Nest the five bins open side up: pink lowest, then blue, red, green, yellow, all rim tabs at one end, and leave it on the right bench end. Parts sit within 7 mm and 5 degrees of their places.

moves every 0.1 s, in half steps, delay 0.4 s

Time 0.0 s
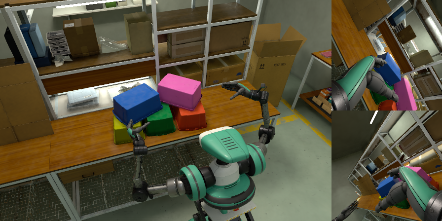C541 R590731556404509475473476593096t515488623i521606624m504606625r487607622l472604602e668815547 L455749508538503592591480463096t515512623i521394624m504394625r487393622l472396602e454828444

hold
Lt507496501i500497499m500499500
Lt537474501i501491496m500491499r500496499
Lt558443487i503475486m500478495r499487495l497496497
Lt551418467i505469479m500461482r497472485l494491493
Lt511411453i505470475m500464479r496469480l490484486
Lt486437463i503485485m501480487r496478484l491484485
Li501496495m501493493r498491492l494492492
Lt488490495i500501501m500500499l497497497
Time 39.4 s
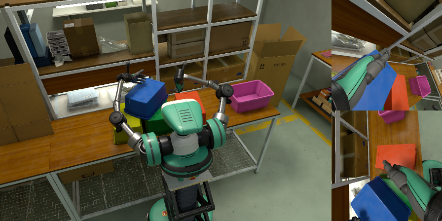C541 R504757618440548564569572511000t564596580i523580605m505583612r487578605l468569591e589750578 L455758640595530509521460411000t564405580i523420605m505416611r487422605l468431591e414768535

B500534500
B500528501
B500523500
B500518500
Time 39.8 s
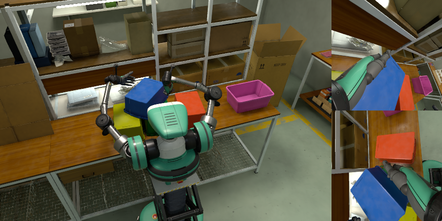C541 R485757612440548564569572511000t564596580i523580605m505583612r487578605l468569591e570750572 L436758634595530509521460411000t564405580i523420605m505416611r487422605l468431591e394768529

B500512500
B500506500
hold
hold
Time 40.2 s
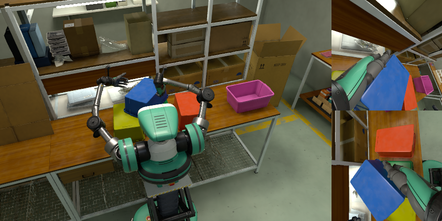C541 R473757608440548564569572511000t564596580i523580605m505583612r487578605l468569591e558750569 L424758631595530509521460411000t564405580i523420605m505416611r487422605l468431591e383768525

hold
hold
hold
R498520498e509500497 L498520498498500500500
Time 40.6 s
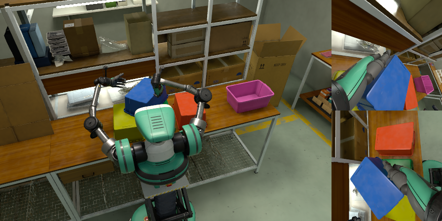C541 R470757607440548564569572511000t564596580i523580605m505583612r487578605l468569591e555750568 L421758630595530509521460411000t564405580i523420605m505416611r487422605l468431591e380768524

R502546500e519502495 L502544500496502501500
R504568501e523512497 L502568500496502501500
R502576500 L500576500496502501500
R500582498 L498584500494502501500
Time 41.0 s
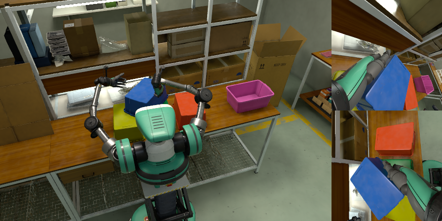C541 R470757608440548564569572511000t564596580i523580605m505583612r487578605l468569591e555750568 L421758630595530509521460411000t564405580i523420605m505416611r487422605l468431591e380768525

R498582498 L498580500494504501500
R500584498 L500582498494504501500
R502582498 L500578498494502501500
R502572498 L500570500496502501500
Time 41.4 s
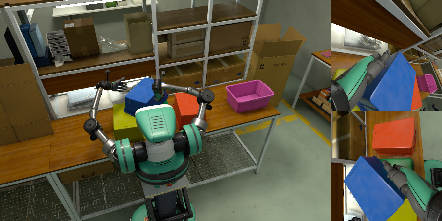C541 R470769608440548564569572511000t564596580i523580605m505583612r487578605l468569591e559753567 L422770630595531507521458412000t564405580i523420605m505416611r487422605l468431591e377773524

R500558498 L500556500496502499500
R500532500 L502534498
R500512500
L500500498
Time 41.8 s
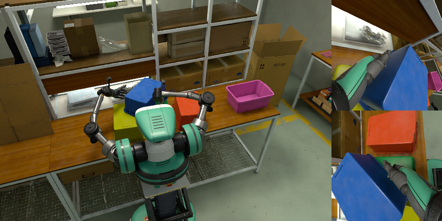C541 R470784607440548564569572511000t564596580i523580605m505583612r487578605l468569591e561759569 L421785630595532504519454413000t564405580i523420605m505416611r487422605l468431591e376780523

hold
hold
hold
R487498508502498502500 L515498492498502500500
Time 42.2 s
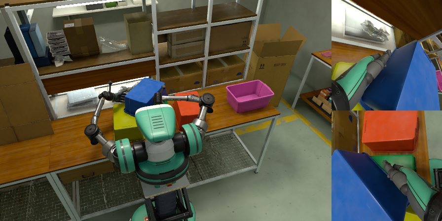C541 R470794608440548564569572511000t564596580i523580605m505583612r487578605l468569591e562763570 L422795630595532502518452414000t564405580i523420605m505416611r487422605l468431591e376784523

R474496514503496505500 L529496484498506498500
R466490511503494507500 L530492478499506496500
R465480501505494507500 L516482474501506494500
R464456483507494505500e474474500 L495456465501506494500
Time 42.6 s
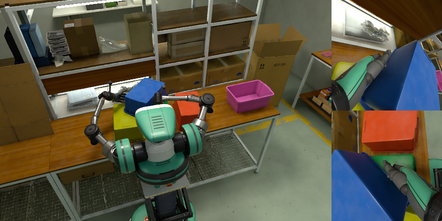C541 R470794607440548564569572511000t564596580i523580605m505583612r487578605l468569591e562763570 L421795630595532502518452414000t564405580i523420605m505416611r487422605l468431591e376784523

R457432463509494505500r500500501 L483430453503510492500r500501501
R453414449513494506500m500495501 L474412444503512490500m500505501r500502501e476476470
R450410444513494506500m500493501 L471410439504512488500m500506501r500503502e476476468
R449406446511494508500 L470406441506512489500m500507501e479476467
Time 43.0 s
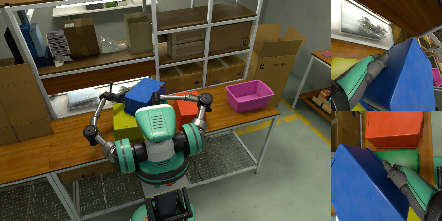C541 R464791609436545563566574515000t564596580i523581605m505588610r487579605l468569591e559763571 L424793626595530499515452414000t564405580i523420605m505412610r487420605l468431591e374784521

R449406448509496509500m500491501r499500502 L470406441506512489500m500508501r500503502
R451404450507496509500 L472406441508510489500m501508501
R452402452502496510500m500490501 L474402442510508487500m501509501r500502502
R452400452501496510500m500490501 L474402442512506488500
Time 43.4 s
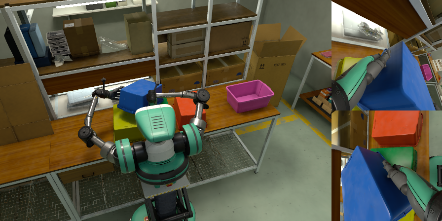C541 R458777600433540563565573521000t564596580i523581605m505589611r487578605l468569591e552754570 L417778617596526496509453412000t564405580i523420605m504411610r487420605l468431591e369780515

R452402452498496512500m500490501r500501502 L474402442512506490500m500508501
R450404452498496512500m500491501r500502501e455444463 L475402440512506490500m500508501r500499502
R449410452494498513500r500502501e456440453 L473408437
R440432443485498518500e449456460 L466428428496502499500
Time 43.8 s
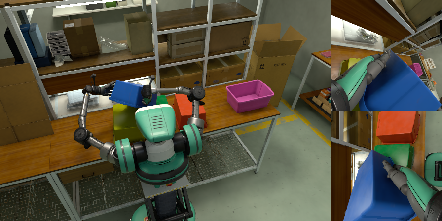C541 R449755588430536562561575524000t564596580i523581605m505587610r486577605l468569591e543744567 L407757605598521494503460409000t564405580i523420605m505414611r487423605l468431591e366776508

R433462433477500521500m500495503e448470468 L457454419480502509500r500499501
R429484433470500522500m501496503e454476471 L454474416472502514500
R431494435470500522500 L455482421469502516500r500499500
R441500447475500521500m501497504 L466488432473502516500m501507502r500500499
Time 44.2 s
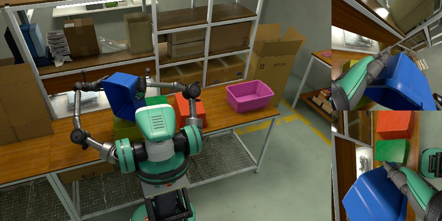C541 R440737577428535559556580521000t564596580i523581605m504582609r486579606l468569591e534733560 L399739594598517495502465406000t564405580i523420605m504415610r487423607l468431591e363772503

R453500463479500517500m500498504r500499500 L480490446478502513500
R470500483m500499505 L496494469487504506500
Rm500499505r501498499 L508494485494506501500r500501499
Rm500499505 Lm500507503
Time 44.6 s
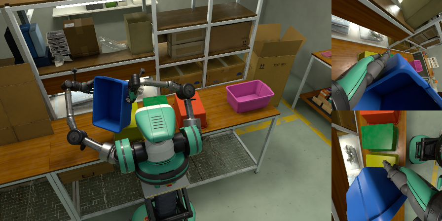C541 R428734562423538552546589503000t564596580i523581605m505581609r486580607l468569591e525728554 L387735578596527495509449414000t564405580i523420605m505416610r487421607l468431591e362766497

R491500507r500499499
Rm500497504
R491500507501502504500
Lm499508502
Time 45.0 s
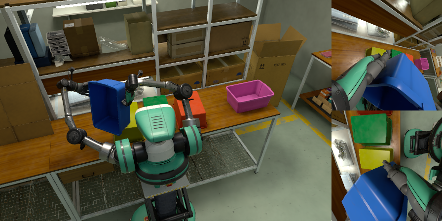C541 R424734558422539548543590497000t564596580i523581605m505584610r487579606l468569591e520728553 L383735574595531493512443418000t564405580i523420605m505415610r487421606l468431591e362763496

Rm501494503
Rm501493503
Rm500492502
Ri500495498m500493501r500496498l501496498 Li499504498m500506502r500504498l501504498
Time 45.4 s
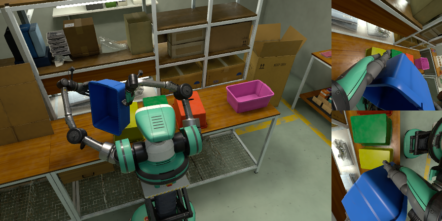C541 R424734557422539548543590497000t564596580i523581605m505587611r487578606l468569591e520728553 L383735574595531493512444418000t564405580i523420605m505415611r487422605l468431591e363762496

R487498508501502504500i500494496m500491495r500494495l501495496 L519496493500502498500i499506496m501509496r500506496l501505496
R482500510500502502500t499500500i500494496 L524498491500500500500t499499500m501508495
R480500511500502498500t498501499i500495497m500493497r501496498l500497498 L524498489502498502500t497498500i500505497r500505497l500503498
R480502511500502498500t497501499i500496498m500495498r501496498l500497498 L524498489502498502500t495497499i500504498m500505498r500504498l500503498
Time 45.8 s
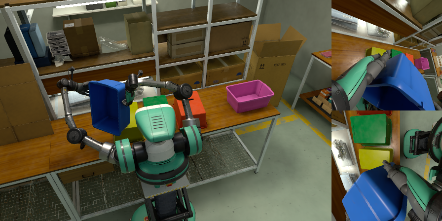C541 R424734558422539548543590496000t564596580i523581605m505587612r487578606l468569591e520728553 L383735574595531493512444418000t564405580i523420605m504415611r487422605l468431591e363762496

R482500511500504500500t496502499m499495499r501497498 Lt497499499i500503498m500504498
L524494491
Rm500497500r500498500 Lt499500500i500503500m500503500r500502500
Rt501500500m500497500r500498500 Li500503500m500503500r501502500
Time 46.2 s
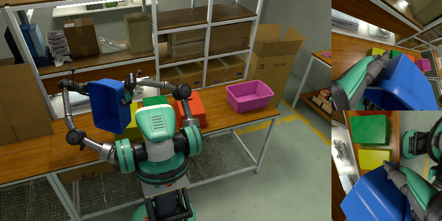C541 R423734558423542548545589495000t563596580i523573600m505581604r487572598l469563587e518728552 L384735573594533496516445418000t563403580i523426599m505419605r487427600l469437587e362763495

Rm500497500 Lt501500500
Rt502499500i499500500m500497500r500499500 L519496495i500502500m500503500r500501500 B500503500
Rm500497500r500499500 Lt502501500i500502500m500503500r500501500 B500508500
Rt502499500 Lt502501501i500502500 B500515500
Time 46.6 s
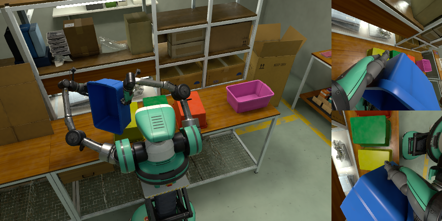C541 R423734558423543548546589495000t559598579i523571598m505579600r487569594l469561585e517728552 L385735573594534497517445418000t560402579i523427596m505421602r487430597l469439586e361763494

Ri500499500m500498500r500498500 Li500502500m500502500r500501500 B500522500
Rm500498500 Lm500502500r500501500 B500529500
Rr500498500 Li500502500 B500536500
Rm500498500r500498500 Lm500502500r500501500 B499541500
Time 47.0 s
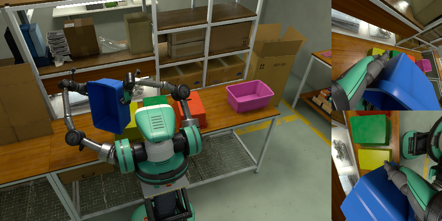C541 R422734558423542548546589495000t561597579i522570597m505578598r487569592l469561585e516728551 L384735573594534496517445418000t561403579i523428595m505422601r487431596l469439586e360763493

Ri501500500 Lt501500500i500501500m500502500r500501500 B499546500
Rm500498500r500499500 Lm500502500 B500550500
Rr500499500 Li500501500m500502500r500501500 B500555500
Rm500498500 Lt500501500i500501500m500502500 B500557500
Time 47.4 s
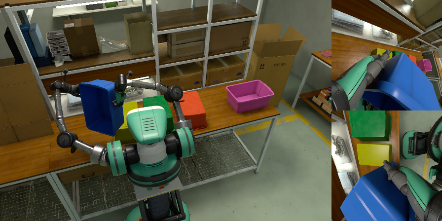C541 R409734554423542548546589495000t563597579i522569596m505577597r487568591l469561585e505728548 L372735569594533496516445418000t563403580i523429593m505423599r487431594l469439586e349763490

Rt501499501i499500500r500499500 Lm500502500 B499559500
Li500501500m500502500r500501500 B500560500
R495500505m500498500r500499500 Lm500502500 B499561500
Rr500499500 Li500501500m500502500 B500560500
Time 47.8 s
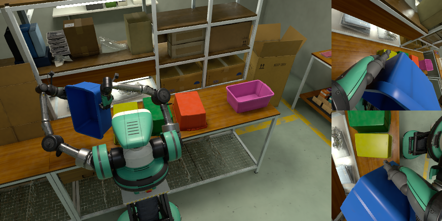C541 R388734548423542548545589495000t563597579i523569595m505576596r487568590l469561585e486728542 L352735562594533496516445418000t564404580i523430592m505424597r487432593l469439586e330763484

Rm500499500 Li500501500m500502500r500501500 B499558500
Rr500499500 Lt500499500 B500555500
Rl501500500 Lm500502500 B500552500
Rm500499500 Li500501500m500502500 B500548500
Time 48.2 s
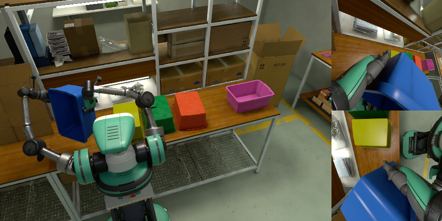C541 R365734541423542548545589495000t564596580i522569595m505576595r487567589l469561585e462728535 L328735555594533496516445418000t564405580i523430591m505424596r487433591l469439586e307763477

Rr500499500 Lr500501500 B499543500
Lm500502500 B499537500
Rm500499500r500499500 Lt500501500 B500531500
Lm500501500 B500524500
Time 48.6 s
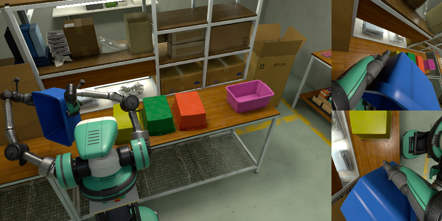C541 R343734534423542548545589495000t564596580i522569595m505576595r487567589l469561584e441728528 L307735548594533496516445418000t564404580i523431590m505425595r487433590l469439586e285763470

Li501500500r500501500 B500517500
Ri500499500r500499500 B500510500
Lm500501500
Lt500499500
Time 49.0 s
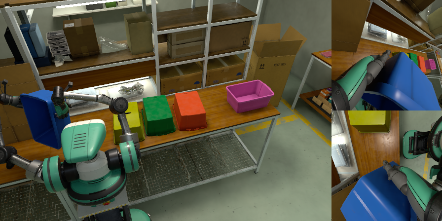C541 R329734529423542548545589495000t564596580i522569595m505575594r487567588l470561584e426728523 L293735543594533496515445418000t563404580i523431589m505425594r487434590l469439586e270763465

Rm500499500 Li499500500m500501500
hold
hold
R495526503502502500500 L507522497
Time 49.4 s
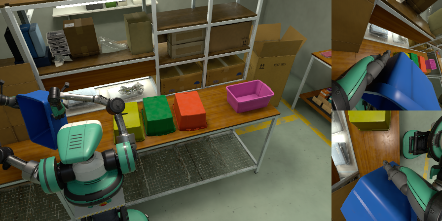C541 R326734529423542548545589495000t564596580i522569595m505575594r487567588l470561584e421728521 L290735542594533495515445418000t564405580i524431588m505425594r487434589l469439585e266763463

R497554504502502498500i500502502m500500503r500501503l499501501 L506550499498502500500t500501500i500499503m500500503r500499503l500499501
R499584504504502499500i501506507m500503509r500505511l499504505 L506580501494504501500i500495511m500496511r500496507l500497502
R500600502507502497500t501500500i501509509m500508516r500510517l499506507 L506596503492504501500t501501500i500491513m500494514r500490515l500494504
R497610504507502497500i501508506m500506512r500509513l499505504 L506606503492504501500i500489514m500492515r500491512
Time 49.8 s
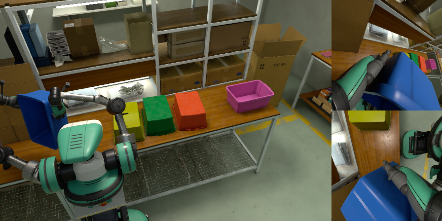C541 R326734529423542548545589495000t564596580i522569594m505575594r487567588l470561584e421728521 L290735542594533495515445418000t564404580i523431588m505425593r487434589l469439585e266763463

R495614505506502499500i500506503m500504509r500508510l499504503 L512608500492506499500i501491510m500494511r500493509l499496503
R495616509508502499500i500504502m500500506r500505506 L518608503490506499500i501494506m500498508r500497505l499498502
R496614514512502498500i500502502m500498506r500503505 L521608507486506500500i501496503r500499505e496526487
R501610522519502493500m501497506r499504506 L527604522479508503500m501504504r500501505e502514512
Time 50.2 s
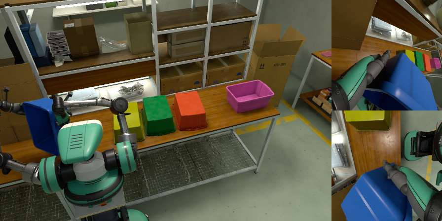C541 R327751528424542550547588498000t564596580i523576602m505582604r487573598l469565589e424732527 L289753544594534493515442420000t564405580i523425599m505418603r487426598l469435588e263770459

R507602535526502490500m501495505r499503505 L535596538475508502500i500501499m501507503
R517578559526502490500m501493504 L550576560480508501500i499503498m500509502r501506502
R530548583525502494500m501490502r500499503e527506510 L561550578488506496500m500511501r501508502
R538532599521502495500m501491503r500498502e544508515 L572536590499504494500m499509502r500507501
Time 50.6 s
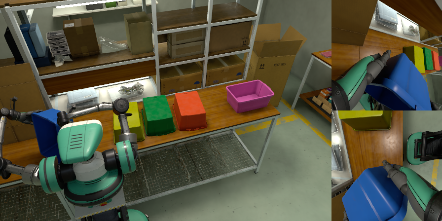C541 R328774529425542552551586503000t565596580i523581605m504590610r487580605l468568591e426738532 L289775546593535489515436424000t565405580i524417607m505409612r486416606l468432591e262777455

R541526607519502497500m500494503e550512516 L575530594507502491500i500501500r500505500
R539528607517502496500r500498501 L575534592511500492500m499503503
R535536602519502497500r500498500 L574544586511498492500r500502500
R527550589518502499500m499498504 L569560577513498492500m500502503
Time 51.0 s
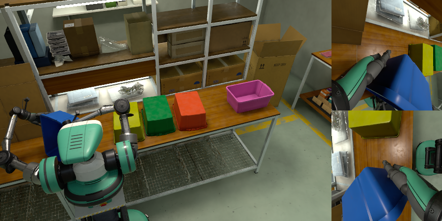C541 R335788540429539559558579517000t565596580i523581605m505585611r486582609l468568591e427740534 L295788559592536483514430430000t565405580i523419605m505416611r487420608l468432591e265778467

R519566574518506499500r500498499 L565574566515502492500m500502503r499500500
R509582550516510498500r500497499 L560588547516506490500r499499500
R500594526514514498500r500497498 L552600528516512490500r499499501
R490600499510516501500m501492502r500497498e435540515 L542606506514518490500r500499501
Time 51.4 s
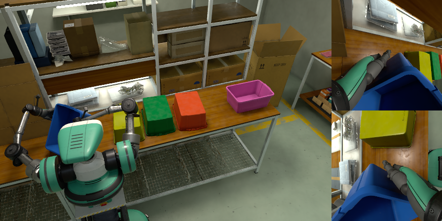C541 R345795560432538563563574524000t565596580i523581605m505585611r486581609l468568591e438743537 L305794579593535488514437424000t565405580i523420605m504416611r487424606l468432591e271780481

R483598481506516503500m501491501e428544511 L536604489510522487500m501508502r500499501
R481582477503514505500m501489501e436538507 L531588482508520489500m501509502r500499500
R482560483505512505500r500501500 L529566482505516491500i500502500m501510502r500499500
R487532494m500488501 L526538486501512494500
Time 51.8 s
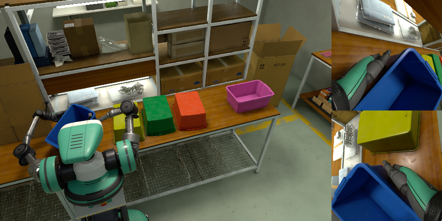C541 R349812567440535572569568525000t565596580i523581605m504589612r487578606l468568591e436749540 L312812589593534489510447416000t565405580i523418605m504412611r486423606l468432591e277789488

R487508504503500507500 Li500503500m500511501r500500499
Rm499489502 L522504489
Rm499489503 Lm500511501
hold
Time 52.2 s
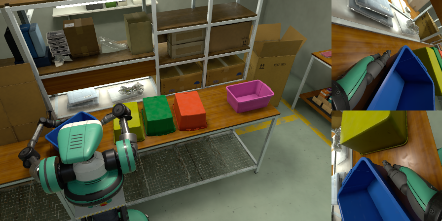C541 R349828562448534578572568518000t565596580i523581605m506588611r487577605l468568591e423757542 L313828587593531483500452413000t565405580i523418605m505412611r486422606l468432591e280798490

Lm500511502
hold
Lm499511502
Rm501492504 Li500500501
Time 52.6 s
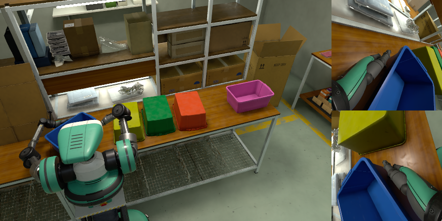C541 R349829562448535578571568517000t565596580i523581605m505585610r487578605l468568591e422758542 L314829587593531483500452413000t565405580i523420604m505414611r486422605l468432591e281799490

R495490505499502506500 L515498496498504500500m499511502
R503486496491506505500 L506494501499498506500
R515480484481510505500m501493504 L490488511500490514500
R526476474473510504500m500496502 L473482516499482520500i500499500m501506501
R536458473471502504500m500502499 L456458510493476521500m501499499
R537438481473488504500m500506497 L447434492483474518500m501493499
